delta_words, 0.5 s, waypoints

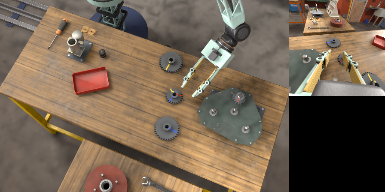R 155 1488 614, -58 56 -59, -70 1 71, 54. Camera 1604, -4 93 36, 100 5 0

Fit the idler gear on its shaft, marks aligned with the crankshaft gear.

R left 72 down 39 away 5 tipaway 4 cw 13 tipright 4
